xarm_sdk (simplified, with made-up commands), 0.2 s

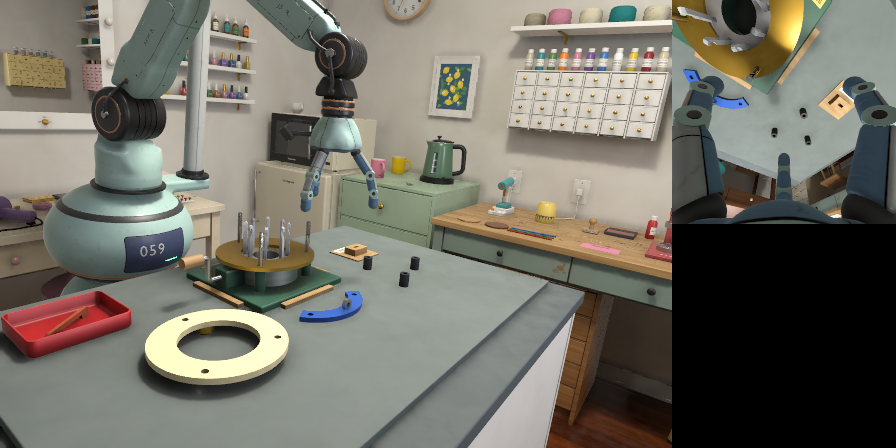R 503 114 163, 0 0 -100, -10 99 0, 140, tips 0 -79 147, 67 39 146, -67 39 147. Base. Camera 1036 -553 334, -59 76 -25, 78 63 7
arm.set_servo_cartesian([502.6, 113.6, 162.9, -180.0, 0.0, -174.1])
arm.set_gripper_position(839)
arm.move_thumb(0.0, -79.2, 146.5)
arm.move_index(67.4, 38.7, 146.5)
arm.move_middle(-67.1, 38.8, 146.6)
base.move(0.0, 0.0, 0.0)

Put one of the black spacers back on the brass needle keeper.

arm.set_servo_cartesian([516.7, 146.9, 163.9, -180.4, 0.3, -166.6])
arm.set_gripper_position(739)
arm.move_thumb(0.0, -75.2, 146.5)
arm.move_index(56.4, 32.7, 146.5)
arm.move_middle(-57.1, 32.8, 146.6)
base.move(-0.1, 0.0, 0.0)
